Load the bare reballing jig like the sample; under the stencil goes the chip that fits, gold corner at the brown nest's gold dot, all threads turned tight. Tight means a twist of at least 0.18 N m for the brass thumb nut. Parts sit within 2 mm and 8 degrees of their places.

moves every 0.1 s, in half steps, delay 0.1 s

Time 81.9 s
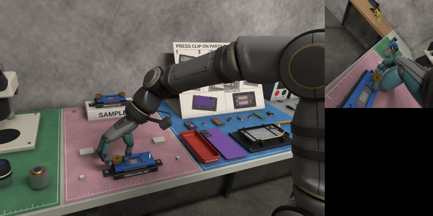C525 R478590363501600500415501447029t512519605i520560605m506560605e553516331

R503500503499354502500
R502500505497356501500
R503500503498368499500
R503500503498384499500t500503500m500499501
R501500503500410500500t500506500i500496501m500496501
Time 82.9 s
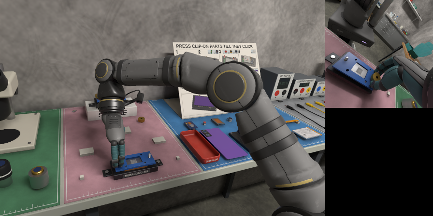C525 R478590364500600500521500402021t513522605i520555606m506556606e536533349

Rt501511498i500498499m499496499
Ri499497499m499496499
R502498501500502500500t501509498
R502500501500514500500i499496499
R502500501500532500500
R501500498500558500500
R501498498500584500500
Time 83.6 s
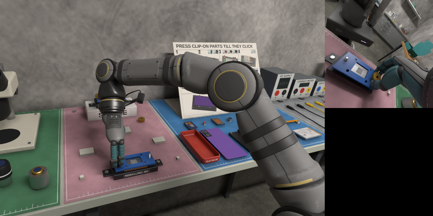C525 R478591364500600500516500401019t512524605i520556605m505556606e537532349

R501498498500608500500
R501498498500626500500
R501498498500636500500t501510497i500496499m500496498
R501498498500642500500t502511497i500495499m500495498
R501498498500644500500t502512497
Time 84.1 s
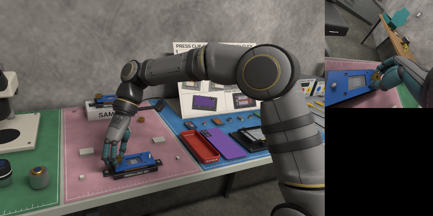C525 R478591364500600500451500413019t512523605i520555605m505555605e548522342

R500500500499646502500i499496499
R500500500499646502500
R500500500500644500500t503512497
R500498500500632500500
R500498500502616501500
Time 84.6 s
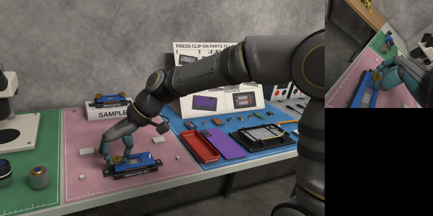C525 R478591364501600500400501490018t511524604i520555605m505555605e558513323

R498498499501602503500
R498500499501594503500
R496500498502588501500i499493498
R496500498502588501500
R496500500503594499500
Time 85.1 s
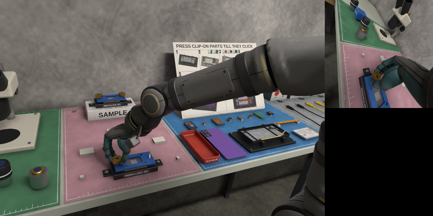C525 R478591363501600499418501557018t512525604i520556605m505556605e562512313

R497498501503610499500
R497498503503626499500
R496498505504638500500
R496498505504644500500t504509498
R498498506504646500500
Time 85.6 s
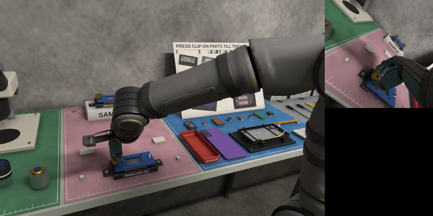C525 R478591363501600497476503597018t512525604i520556605m505556605e556513319

R498498504505646498500
R498498504503646497500
R501498503502640496500
R501498503502626496500
R501498503502604496500t502507498i499497499m500497499e437556536
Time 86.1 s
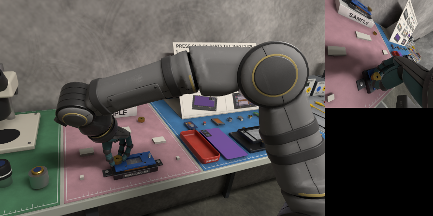C525 R478591364499600499565502576018t512524605i520555605m505555605e538522332

R501498503502580496500t500501500i500499500m500499500
R501498503501550498500t500499500i500501500m500501500e471528512
R501500503501512498500t500499500i500501500m500502500
R499500502500474500500t501498500i500502500m500502500
R500500500500436500500t501498500i500503500m500503500
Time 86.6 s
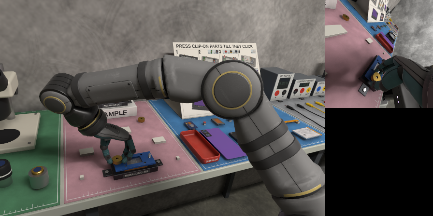C525 R478591364500600500594500535022t511522605i520556605m505557605e530529336

R500498500500408500500t501497500i500503500
R500498500500384500500
R500498500500368500500
R501498498500360500500
R501498498500356500500
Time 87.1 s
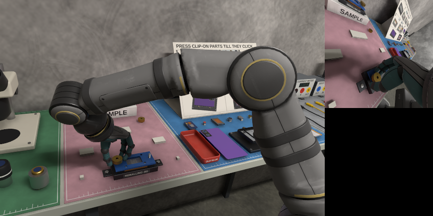C525 R478591364500600500561501580028t512519605i520559605m505559606e538521331

R502498496500354500500m501500500
R501500498500356500500
R503500499500364500500
R503500499500372500500
R502498501501384503500
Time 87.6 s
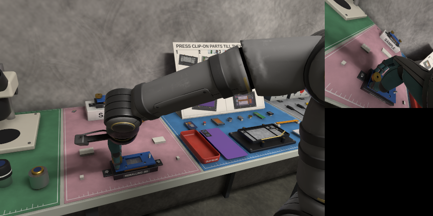C525 R478591363501600499471502596028t512519605i520560605m506559606e557513318

R499496502501396503500
R498496504503404503500
R498496504503408503500
R500498504501406503500
R498498504501404503500
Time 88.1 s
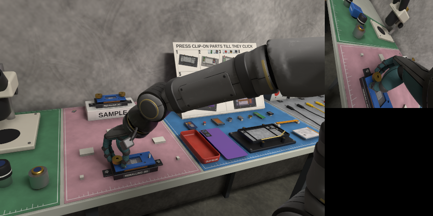C525 R478591363502600499416502555028t512518605i520560605m506560606e562512313

R498498504500392504500
R497496501498378504500
R497496501498364504500
R497498501498356504500
R501498503498354504500e447540606
